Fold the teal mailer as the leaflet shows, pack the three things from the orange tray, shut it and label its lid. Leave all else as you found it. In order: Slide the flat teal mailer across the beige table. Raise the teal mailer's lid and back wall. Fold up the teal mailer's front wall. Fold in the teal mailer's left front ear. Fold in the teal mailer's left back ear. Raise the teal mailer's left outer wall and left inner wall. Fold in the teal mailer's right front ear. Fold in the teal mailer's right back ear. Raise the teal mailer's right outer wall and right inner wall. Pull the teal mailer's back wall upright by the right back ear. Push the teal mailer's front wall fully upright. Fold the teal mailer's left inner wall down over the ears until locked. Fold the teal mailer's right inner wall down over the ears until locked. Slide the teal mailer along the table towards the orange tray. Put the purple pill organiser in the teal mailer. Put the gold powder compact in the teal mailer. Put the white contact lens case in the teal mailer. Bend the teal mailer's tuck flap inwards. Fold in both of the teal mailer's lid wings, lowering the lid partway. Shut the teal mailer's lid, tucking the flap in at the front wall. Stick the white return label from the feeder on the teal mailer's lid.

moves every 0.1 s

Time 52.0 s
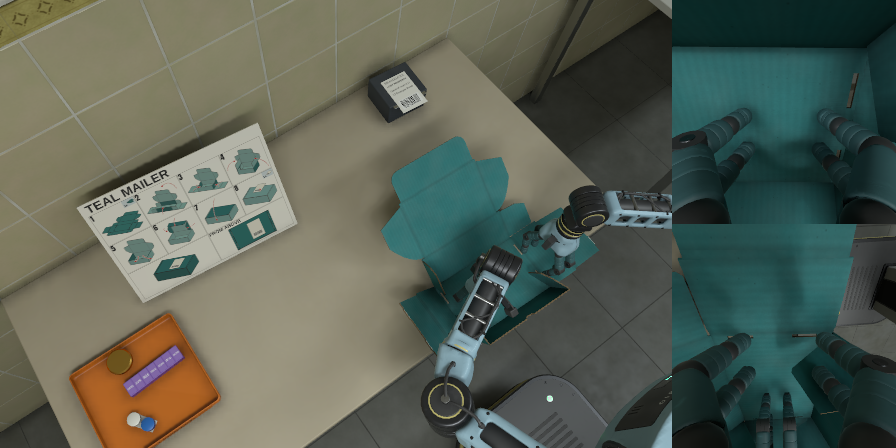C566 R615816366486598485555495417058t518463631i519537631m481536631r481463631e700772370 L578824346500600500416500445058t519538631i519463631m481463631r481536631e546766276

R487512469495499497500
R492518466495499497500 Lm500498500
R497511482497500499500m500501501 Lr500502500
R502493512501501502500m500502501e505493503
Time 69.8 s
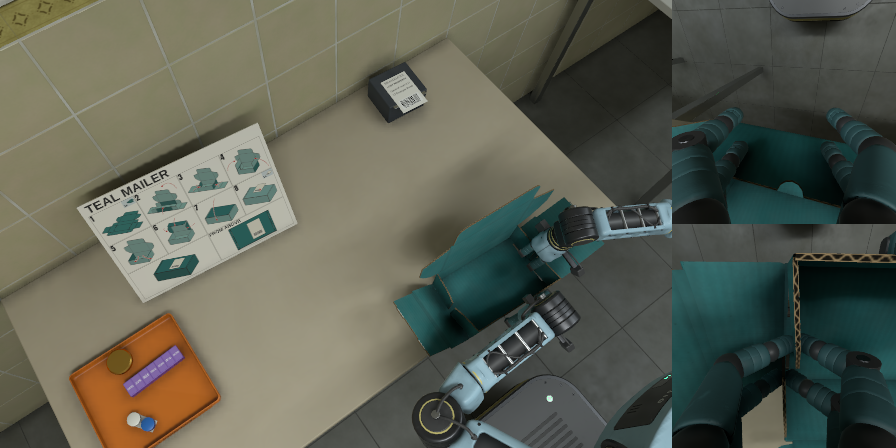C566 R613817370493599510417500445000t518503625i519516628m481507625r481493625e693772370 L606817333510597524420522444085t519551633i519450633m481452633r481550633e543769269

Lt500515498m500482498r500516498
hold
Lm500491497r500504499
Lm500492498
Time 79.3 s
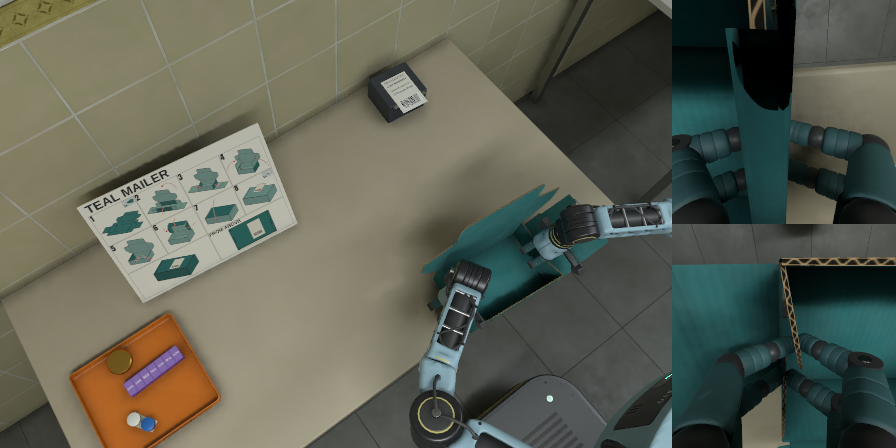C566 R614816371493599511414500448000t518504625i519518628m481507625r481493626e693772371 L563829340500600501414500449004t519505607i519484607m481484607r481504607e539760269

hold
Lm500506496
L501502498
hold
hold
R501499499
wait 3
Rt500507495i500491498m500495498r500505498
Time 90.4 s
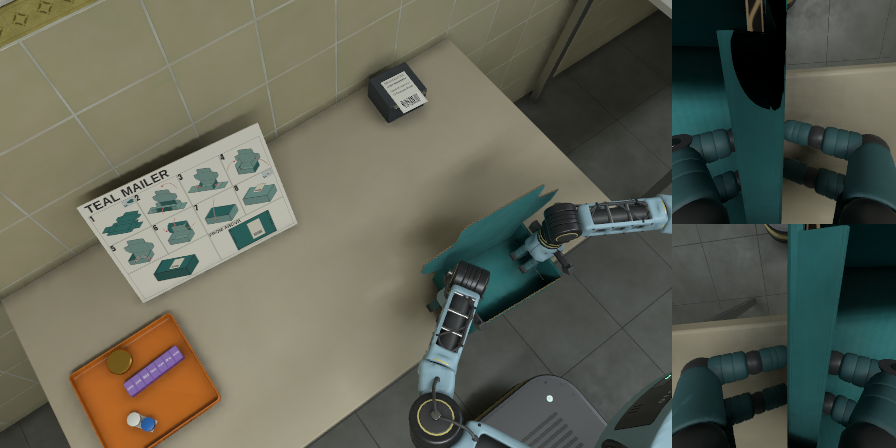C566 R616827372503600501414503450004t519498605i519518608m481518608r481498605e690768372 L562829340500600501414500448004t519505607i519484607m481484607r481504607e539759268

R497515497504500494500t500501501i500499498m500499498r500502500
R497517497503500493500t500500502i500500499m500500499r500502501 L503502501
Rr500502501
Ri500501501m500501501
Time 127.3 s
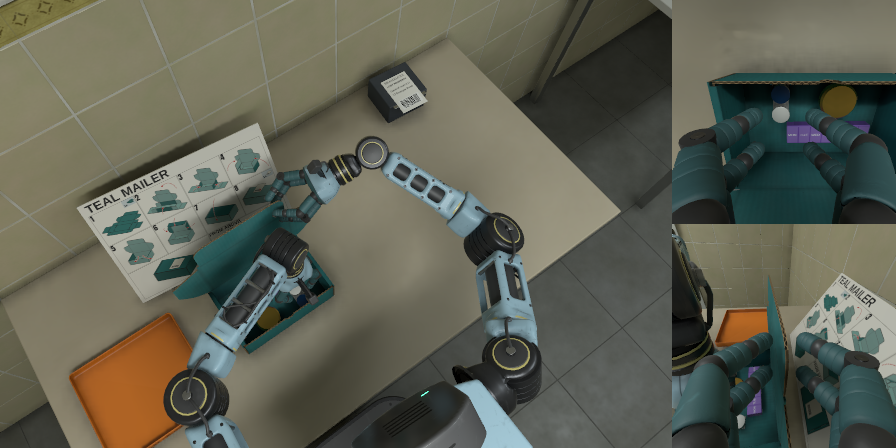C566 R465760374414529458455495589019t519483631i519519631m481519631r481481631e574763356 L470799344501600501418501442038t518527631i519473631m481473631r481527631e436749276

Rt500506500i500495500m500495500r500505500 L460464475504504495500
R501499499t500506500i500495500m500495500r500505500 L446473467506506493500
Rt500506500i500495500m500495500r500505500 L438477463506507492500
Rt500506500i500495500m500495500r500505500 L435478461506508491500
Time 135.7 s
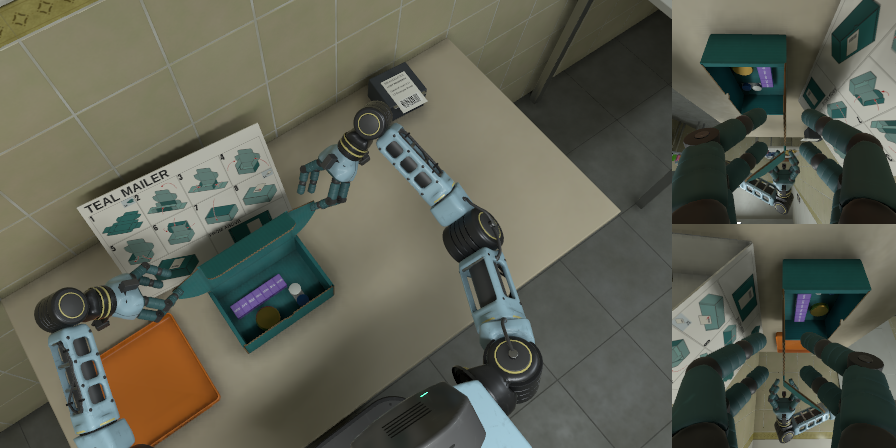C566 R481776386445572459560500420029t518477631i519522631m481523631r481477631e563758356 L410773334556573540442500581029t518523631i519477631m481477631r481523631e412752245

R480527484t500505500i500494500m500495500r500505500 L518523511t500495500i500506500m500505500r500494500
R487517489t500505500i500494500m500495500r500505500 L518521511t500495500i500506500m500505500r500494500
R496505495t500505500i500494500m500495500r500505500 L515518509500499500500t500495500i500506500m500505500r500494500
R502499499t500505500i500494500m500495500r500505500 Lt500495500i500506500m500505500r500494500
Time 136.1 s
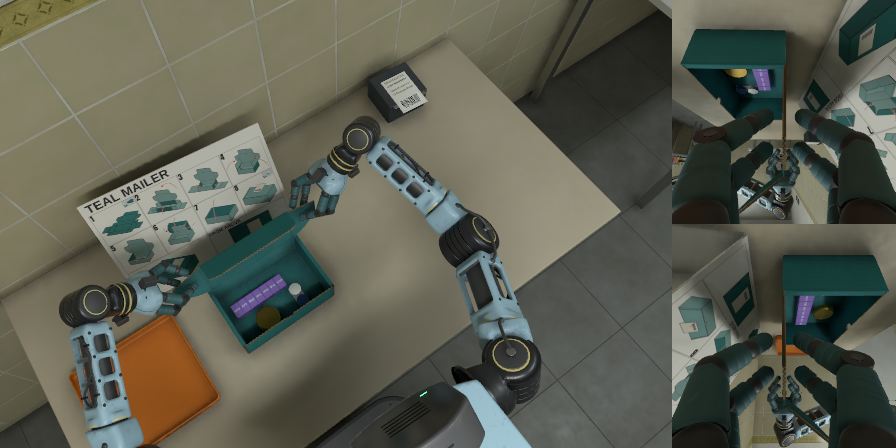C566 R477781383444572459560500420016t518483631i519515631m481517631r481483631e562763355 L416781338555572541441500580016t518517631i519484631m481482631r481516631e413756245

Rt500505500i500494500m500495500r500505500 L504503500t500495500i500506500m500505500r500494500
Rt500505500i500494500m500495500r500505500 Lt500495500i500506500m500505500r500494500
Rt500505500i500494500m500495500r500505500 Lt500495500i500506500m500505500r500494500
Rt500505500i500494500m500495500r500505500 Lt500495500i500506500m500505500r500494500
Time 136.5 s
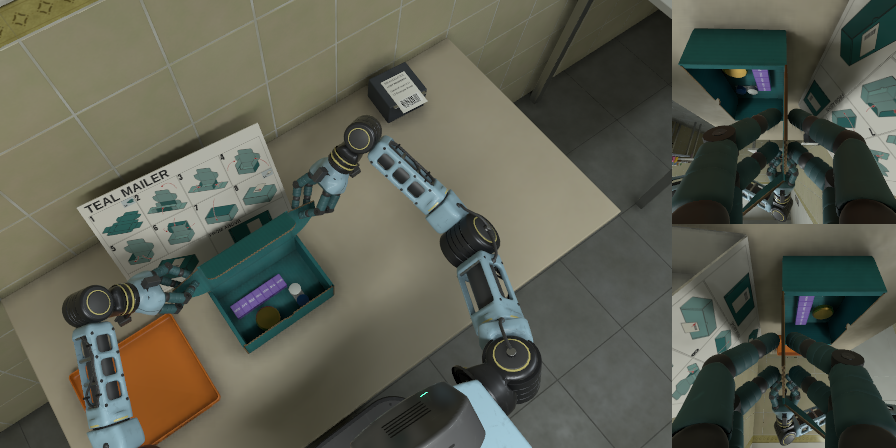C566 R477781383444572459559500420003t518489631i519509631m481512631r481488631e562763355 L416781338555572541440500580003t518511631i519491631m481488631r481510632e413757245

Rt500505500i500495500m500495500r500505500 Lt500495500i500506500m500505500r500494500
Rt500505500i500499500m500495500r500505500 Lt500495500i500502500m500505500r500500499
Rt500500499i500499499m500495500r500505500 L501499499t500500499i500501499m500505500
Rt500504498i500492497m500495498r500504498 Lt500497498i500507497m500504498r500493497
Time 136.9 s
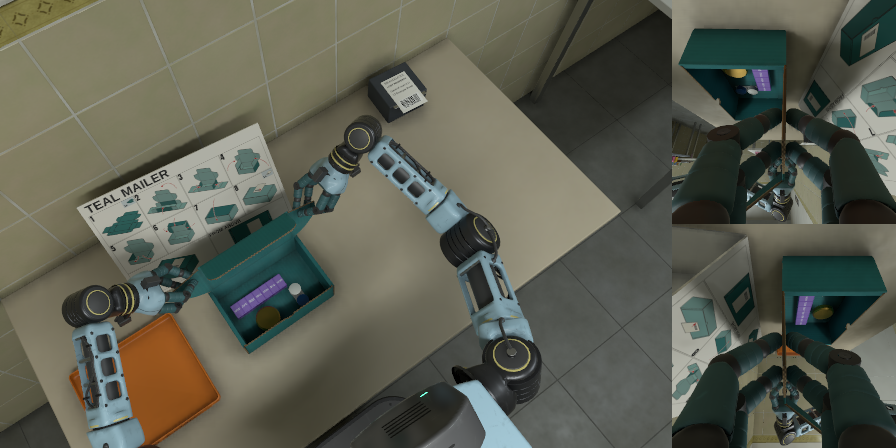C566 R477781383444572459559500420001t518491631i519508632m481508632r481492632e562763355 L416781338555573541440500580001t518509631i519492632m481492632r481509631e413757245

Rt500510495i500482491m500486493r500513493 Lt500490495i500517492m500513493r500483493
Rt500516492i500474486m500479487r500522487 Lt500484492i500524486m500520488r500475487
Rt500518491i500473484m500477486r500524485 Lt500483491i500527484m500523486r500474485
R502499498500504500500t500517491i500474484 L502499498500497500500m500523486
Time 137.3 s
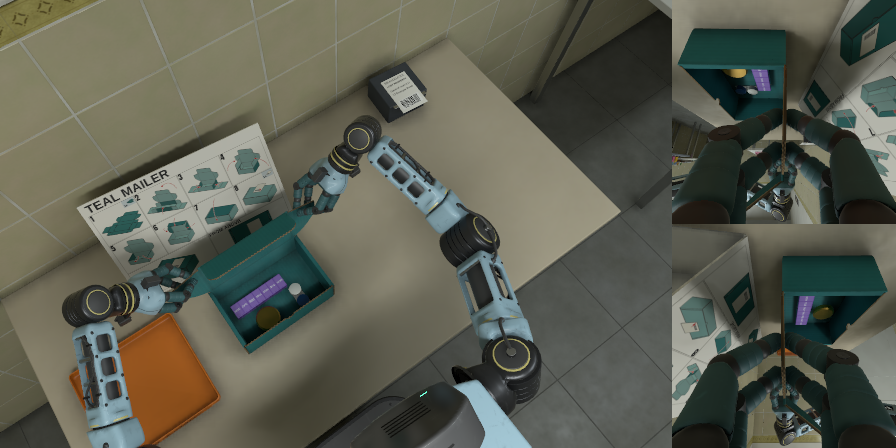C566 R477781383444572459559500420000t518493631i519506631m481506631r481493631e562763355 L416781338555572541440500580000t518507630i519494631m481493631r481506631e413757245

R504500494498513499500r500523486 L504500494499487499500
R507501489496523498500 L508501490497477497500e490505467
R508501484494532498500 L512500487496469495500
R507500482493536498500 L515500487496465494500
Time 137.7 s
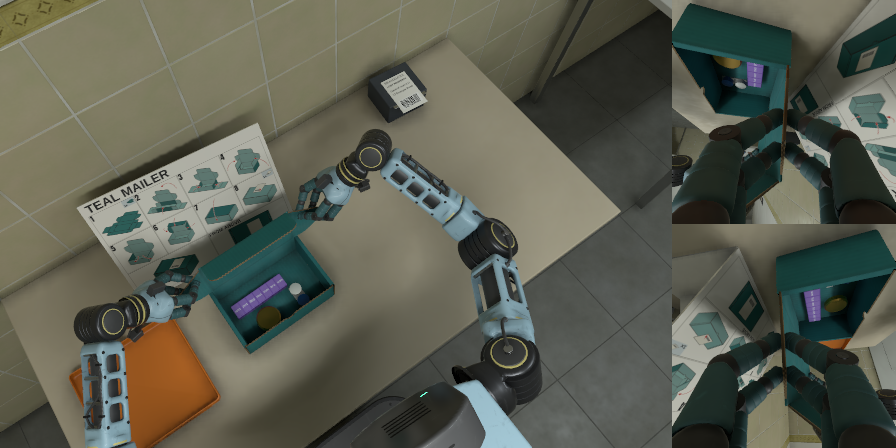C566 R479781380436572474533495406000t518493631i519506631m481507631r481494630e572767355 L418781335544572553420505560000t518507630i519494631m481492631r481505631e410758235

R504500481492537499500 L517500490497463493500
R501500481492537501500 L518500493498463492500
R499501480492537502500 L519501495499464491500
R496501481492537503500 L520501498500464492500
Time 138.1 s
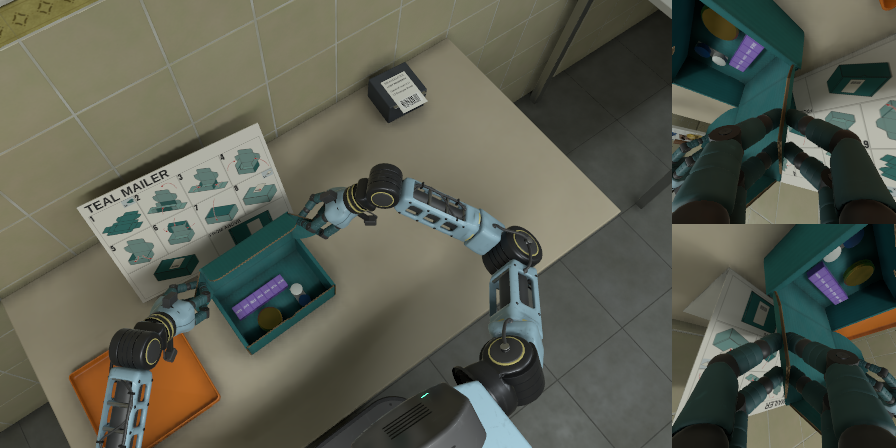C566 R479781374429571500487487402000t518493631i519506631m481507631r481494630e585770352 L424781333522571567403514518000t518507630i519494631m481492631r481505631e408758222

R494501482493537504500 L520501501501464493500
R491501483495537504500 L520501503501463495500t500484492m500525485r500477486
R489501484497538502500 L520501506501462497500
R487500487498537501500 L518500508501463498500
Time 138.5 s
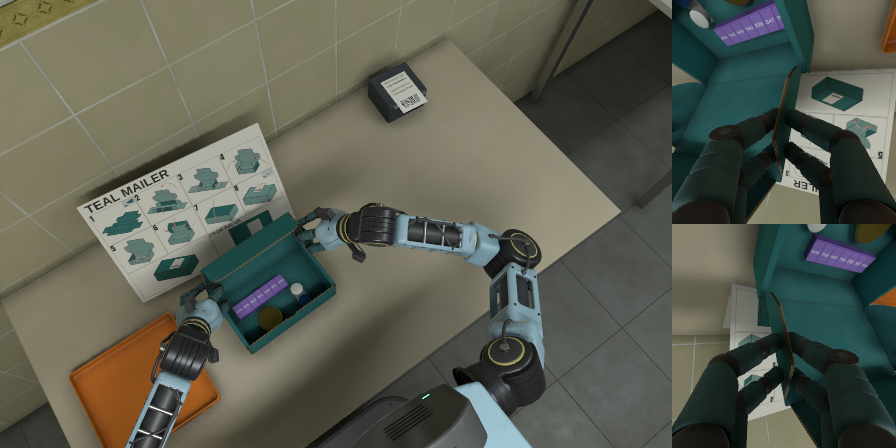C566 R477781369434570529445481419000t518493630i519506632m481507631r481494630e585772351 L429781334493570571406519472000t518507630i519494632m481493631r481506631e408758223

R487498491498533500500t500516492m500476485r500522487 L514499511499467498500
R490500493500525501500 L511500508501475500500e506502534
R500505488509513507500 L512506496509487506500
R510512481518504513500 L515512484518497513500
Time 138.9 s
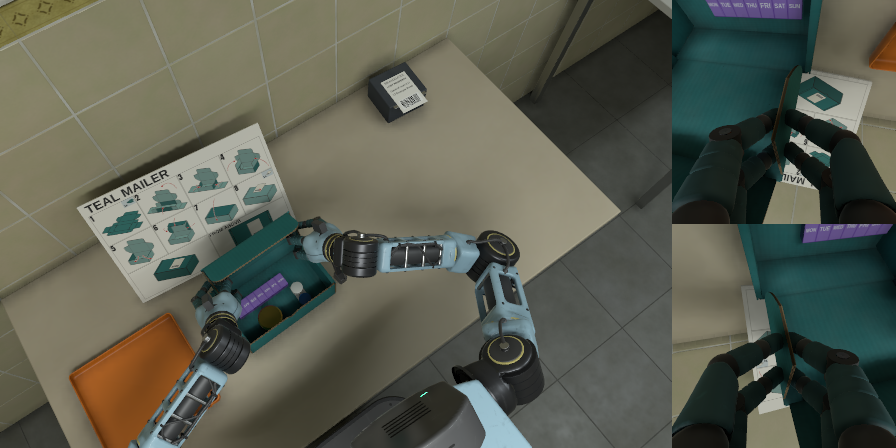C566 R475782366442564550425481437000t518493630i519506632m481507631r481494630e576775351 L432782335471564571417519448000t518507630i519494632m481493631r481506631e410760232

R516517476523499516500 L517517478523501517500
R515520476524498517500 L516520478524502517500
R514522479524498516500 L514523481523502517500
R512524481525497516500e534515476 L512525482523503518500
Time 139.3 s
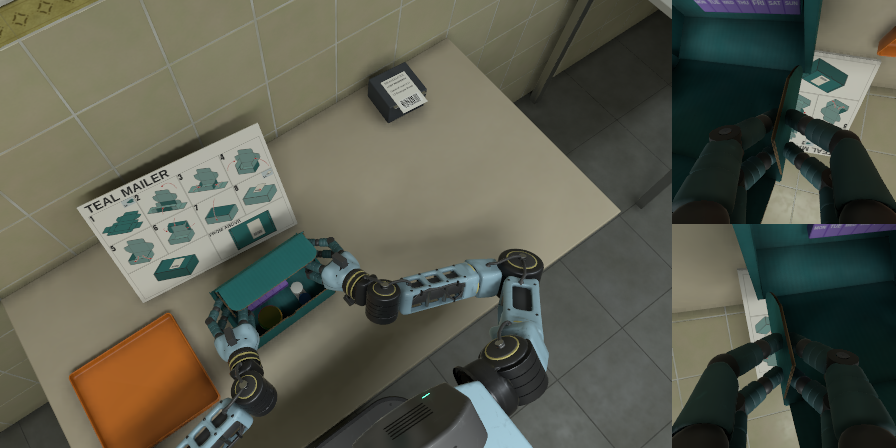C566 R480788360432538562429484432000t518493630i519506632m481507631r481494630e590782344 L437787328462538585413516454000t518507630i519494632m481492631r481506630e411768221

R512525483526496515500 L510527483523503519500
R511527485526495514500 L508528485522504519500
R509527488524496512500 L507527488519504518500
R506523491519496510500 L506524491516504515500
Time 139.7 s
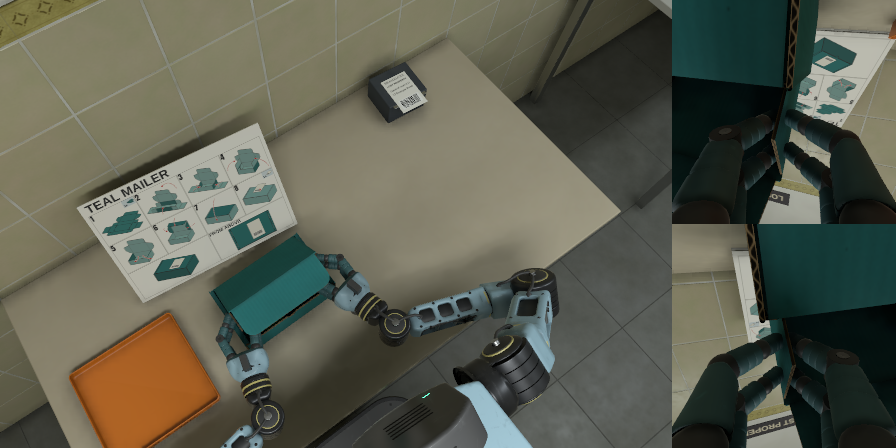C566 R484797355425502566434494425000t518493630i519506632m481507631r481493630e599787336 L440796323461502592408505461000t518507630i519494632m481492631r481506630e415777214

R503515494512497506500 L504516494
R501507496 L502508497504501504500
hold
hold
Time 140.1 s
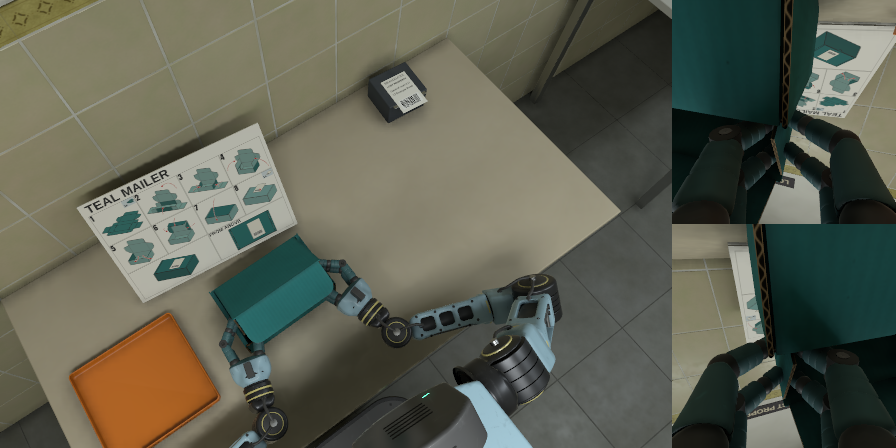C566 R485799354423494564436497423000t518493630i519506632m481507631r481493630e601789333 L441799322463494593407503463000t518507630i519494632m481492631r481506630e417779213

hold
Lt500490496i500518490m500517491r500484493
Lt500498499i500505498m500504498r500496498
Lt500501500i500498500m500498500r500502500
Rt500515493i500473483 Lt500503500i500497500m500496500r500503500
L500501501t500506500i500492499m500494500r500507500
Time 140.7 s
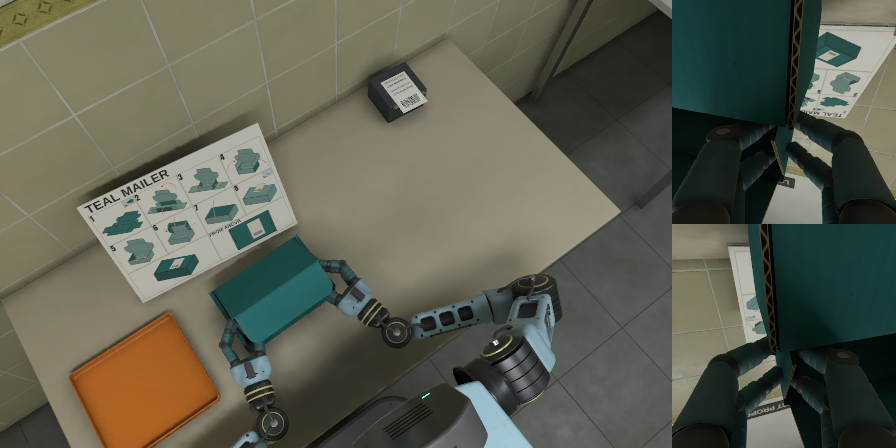C566 R485799354423494564436497423000t518493630i519506632m481507631r481493630e601789333 L441799322463495593407503463003t518510631i519491632m481490631r481510631e417779213

Lt500520500i500480499m500482500r500520499
L500500500500500501500t500530499i500473499m500474500r500533498
Lt500529498m500479500r500525499
Lt500512500r500512500
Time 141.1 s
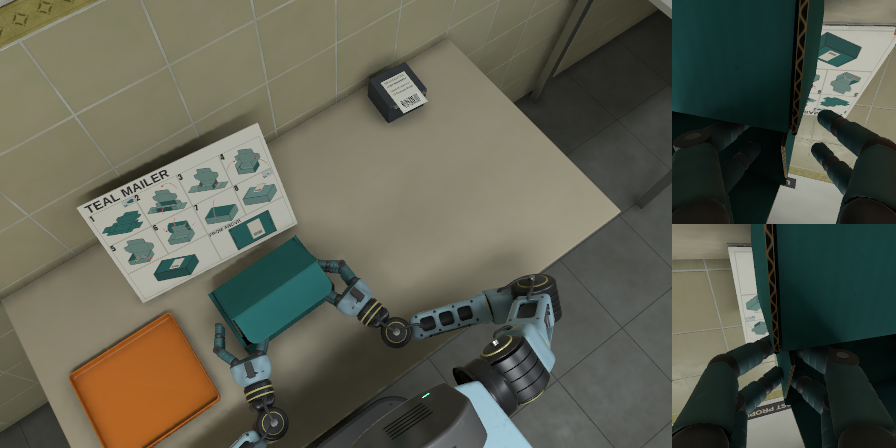C566 R485799354423495564436497423000t518493630i519506632m481507631r481494630e601789333 L441799322463494593407502463059t518541630i519466631m481466631r481538630e417779213

Lt500500501
Ri500473482r500521488 L503500496t500495501r500499501
L515501483
L524502470m500499500r500499500e503503490
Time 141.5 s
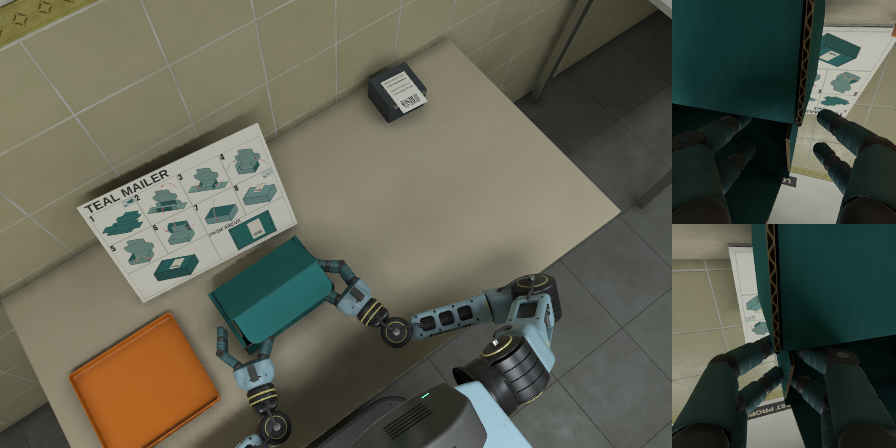C566 R485799354423495564436498423000t518493630i519506632m481507631r481494630e601789333 L443799320463494593407502463058t518538631i519463631m481464631r481538631e417780212

L522502461e502499483
L508500459e498489476
L484499460501499502500
L465498466500500500500
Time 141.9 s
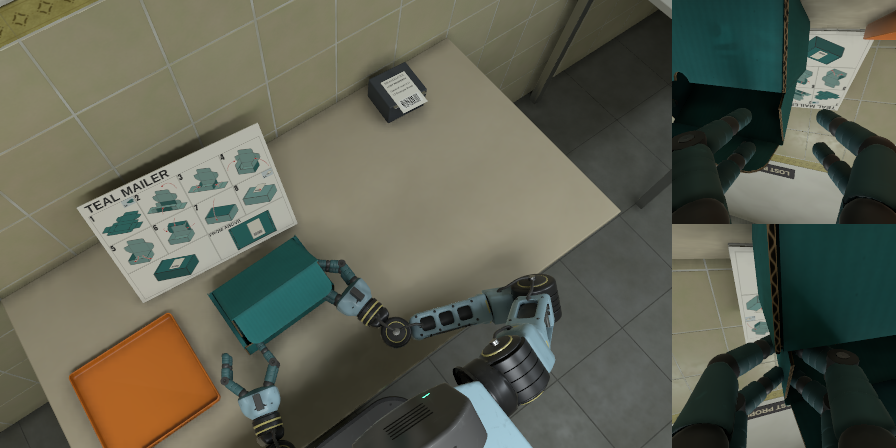C566 R485799354423495564436498423000t518493630i519506631m481507631r481494630e601789333 L445800304463494593407501463058t518537631i519463631m481463631r481537631e417776204

L458496481495501493500
L460495498489503482500
L464495515482504471500
L468496525478505463500
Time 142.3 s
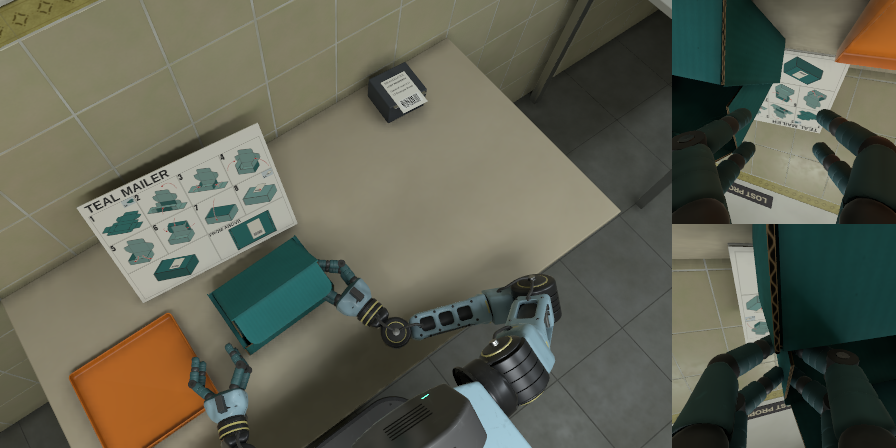C566 R485799354423495564436498423000t518493630i519506631m481507631r481494630e601789333 L430799305468517593408519465058t518537631i519463631m481463631r481537631e415761193

L475490527476506467500
Rm500475484 L484482523476508478500
L491476519475510488500
L498470518472513498500
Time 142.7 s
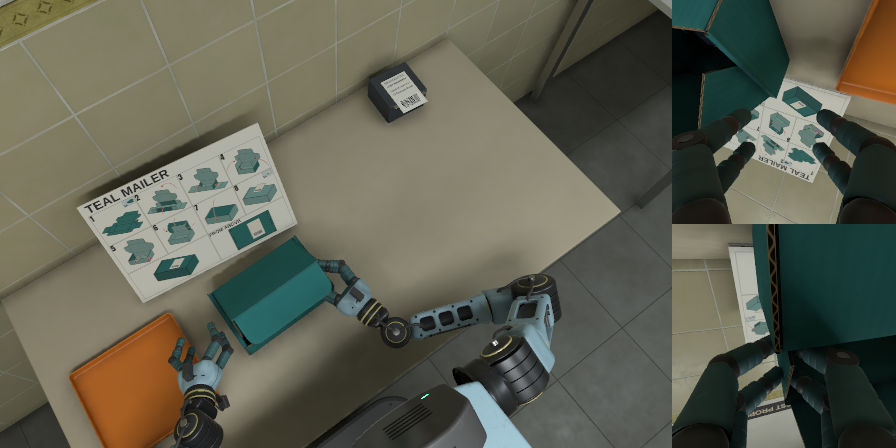C566 R485799354423495564436498423000t518493630i519506631m481507631r481494630e601789333 L423794313484551585412531465058t518537631i519463631m481463631r481537631e413752193

L504464517467517506500
L509460516463522512500e484482559
L514460516461525513500
L519463518462527513500
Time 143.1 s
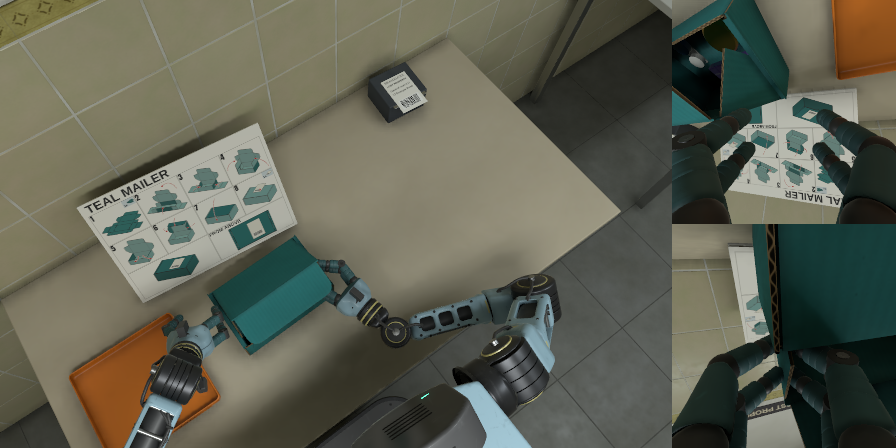C566 R485799354423495564436498423000t518493630i519506631m481507631r481494630e601789333 L426781319494581558402507481058t518537631i519463631m481463631r481537631e408747211

L535474521467534511500
L554486525472541508500
L569494529475548505500
L575496532475552504500
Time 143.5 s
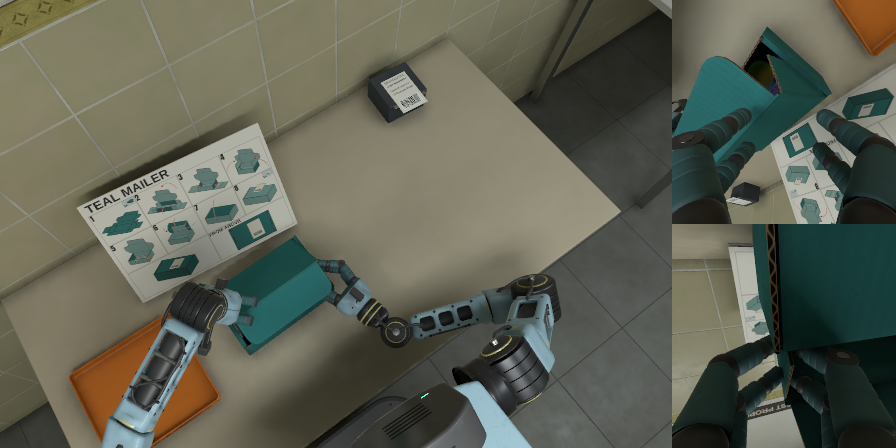C566 R485799354423495564436498423000t518493630i519506631m481507631r481494630e601789333 L441776327505595529403498524058t518537631i519463631m481463631r481537631e411740242

L574495532475552504500e554483590
L571494530476550504500
L559502525482538504500
L545513519489525502500
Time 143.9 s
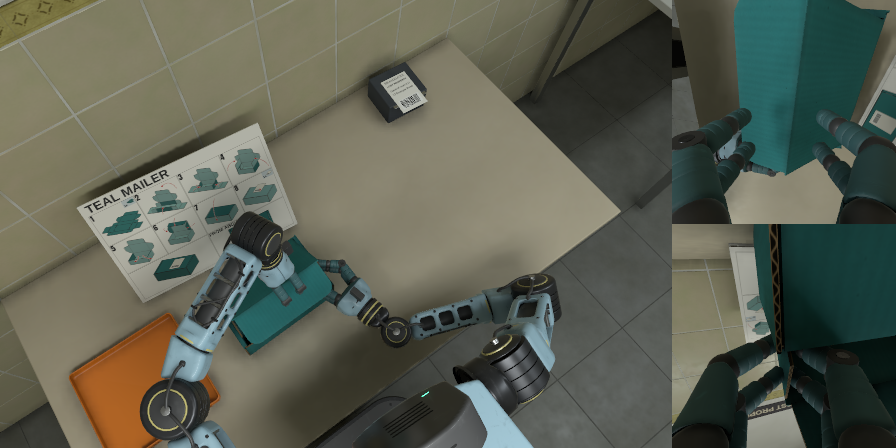C566 R485799354423495564436498423000t518493631i519506631m481507631r481494630e601789333 L468775338508599492437511577058t518537631i519463631m481463631r481537631e431735272

Rt500515493r500520489 L528522513
L515525509
L506518505
L502510501502499500500
